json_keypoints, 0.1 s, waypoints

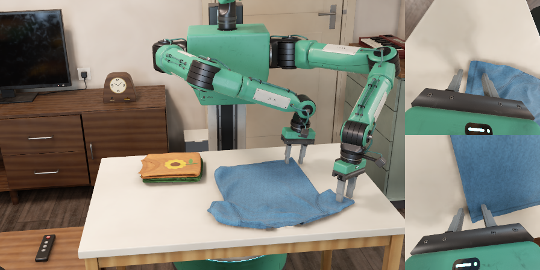R 414 226 797, 1 -12 -99, 15 -98 12, 42. L 674 342 796, 7 -9 -99, 65 -75 12, 46. Base. Camera 2009 -78 1586, -92 -2 -39, 0 100 -3
{"right": {"points": [412.5, 240.3, 916.6, 409.4, 256.0, 793.7, 419.0, 195.3, 801.3]}, "left": {"points": [665.5, 352.8, 915.1, 695.6, 317.0, 799.8, 652.8, 366.1, 792.0]}, "base": [0.0, 0.0, 0.000]}

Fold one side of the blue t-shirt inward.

{"right": {"points": [413.2, 240.8, 912.5, 409.5, 256.0, 789.6, 418.9, 195.3, 797.4]}, "left": {"points": [664.7, 353.7, 910.9, 695.5, 316.9, 796.1, 653.0, 366.2, 787.7]}, "base": [0.6, -0.7, -0.001]}
